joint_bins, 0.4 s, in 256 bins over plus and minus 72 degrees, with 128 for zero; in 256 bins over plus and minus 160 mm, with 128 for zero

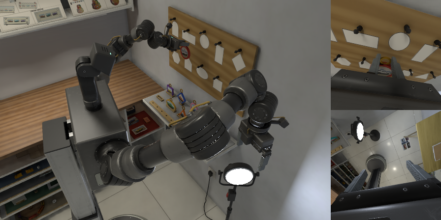R joints -32 147 42 90 -84 45 129, 503 -380 518, 0 0 -100, 0 -100 0, 110. L joints 93 60 -56 111 -81 -44 135, 648 448 546, 92 19 -34, 21 -98 0, 29. Torso joints 886. Base. Camera 29 -828 1209, 27 72 -63, 93 -37 -3

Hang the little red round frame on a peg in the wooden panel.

128 128 128 128 128 128 129 255 155 115 97 108 139 135 127 1 129 128 128 128
